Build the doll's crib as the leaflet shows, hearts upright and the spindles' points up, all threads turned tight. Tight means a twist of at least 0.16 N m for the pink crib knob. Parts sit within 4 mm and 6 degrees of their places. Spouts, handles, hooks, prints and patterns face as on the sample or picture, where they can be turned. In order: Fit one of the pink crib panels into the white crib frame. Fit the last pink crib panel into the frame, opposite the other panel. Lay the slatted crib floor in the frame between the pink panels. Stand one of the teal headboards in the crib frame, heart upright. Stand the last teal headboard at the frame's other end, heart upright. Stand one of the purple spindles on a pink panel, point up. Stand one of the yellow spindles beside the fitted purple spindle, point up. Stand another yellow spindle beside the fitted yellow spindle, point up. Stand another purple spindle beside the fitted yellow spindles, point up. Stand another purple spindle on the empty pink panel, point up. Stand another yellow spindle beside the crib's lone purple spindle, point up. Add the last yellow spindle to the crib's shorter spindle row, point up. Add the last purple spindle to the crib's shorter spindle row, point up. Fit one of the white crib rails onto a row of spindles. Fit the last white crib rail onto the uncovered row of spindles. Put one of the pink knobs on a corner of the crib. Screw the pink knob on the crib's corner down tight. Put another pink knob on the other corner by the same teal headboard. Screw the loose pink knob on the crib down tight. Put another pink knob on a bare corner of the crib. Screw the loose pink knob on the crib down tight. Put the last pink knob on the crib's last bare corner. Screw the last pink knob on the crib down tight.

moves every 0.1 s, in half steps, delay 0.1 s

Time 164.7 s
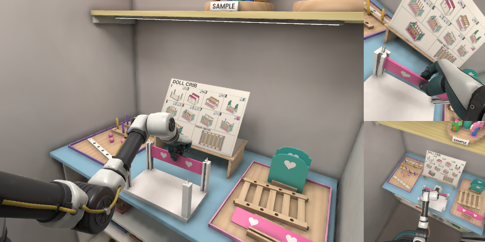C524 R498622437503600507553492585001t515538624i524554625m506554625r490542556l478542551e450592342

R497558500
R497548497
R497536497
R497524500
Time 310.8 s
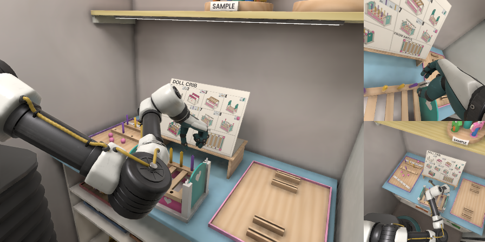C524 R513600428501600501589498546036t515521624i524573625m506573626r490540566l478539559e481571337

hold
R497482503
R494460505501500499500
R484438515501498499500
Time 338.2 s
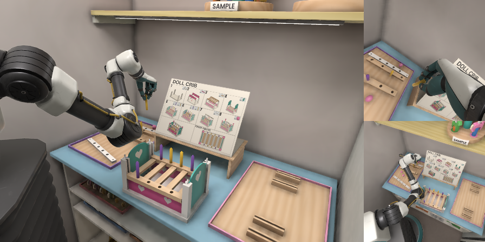C524 R463584504503600508558492581004t514537624i524556625m507555625r490541561l478540555e452586415

B456543440
B455543440
B457542442
B459539445
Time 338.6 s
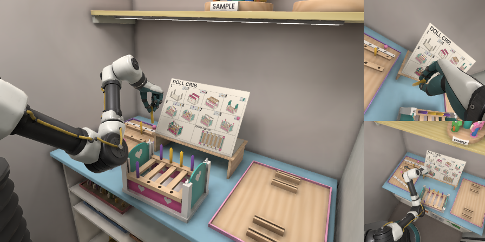C524 R472583463505600508571491570004t514537624i524556625m507555625r490541561l478540555e447585379

B463536449
B468530458
B474524466
B482517476
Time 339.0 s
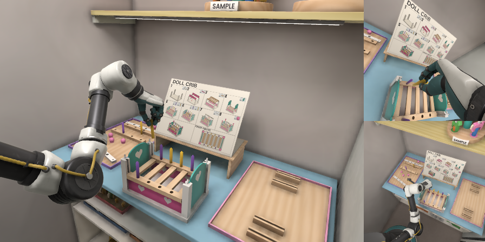C524 R475583433506600507580491560004t514537624i524556625m507555625r490541561l478540555e439585352

B490509487
hold
Rt501505499
hold
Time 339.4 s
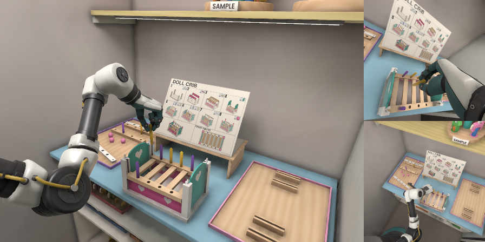C524 R476583428506600507581492558004t514537624i524556625m507555625r490541561l478540555e437585347

hold
hold
hold
hold
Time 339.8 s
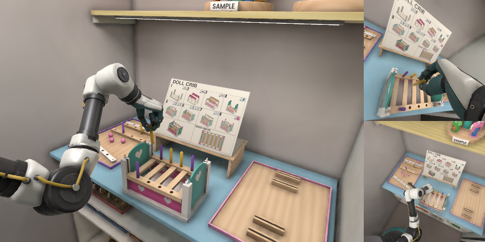C524 R475583428506600506581492558004t514537625i524556625m507555625r490541561l478540555e437585348

hold
R496512473498506501500
R494526447497512502500
R497552426495518506500
R500570424493518507500
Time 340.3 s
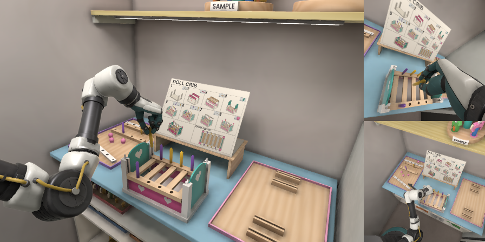C524 R475587422505600505584493554004t514537625i524556625m507555625r490541561l478540555e441586338

R499582437493516507500
R499576457495510506500
R497560478
R497542490498502501500
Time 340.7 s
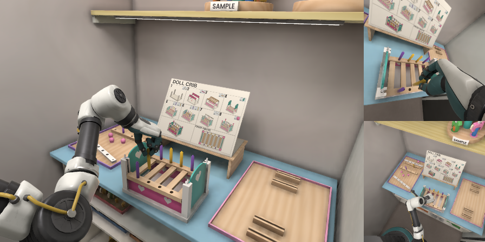C524 R475601410500600501589499546004t514537625i524556625m507555625r490541561l478540555e445586324

R498532497
R499526498
R499518498
hold
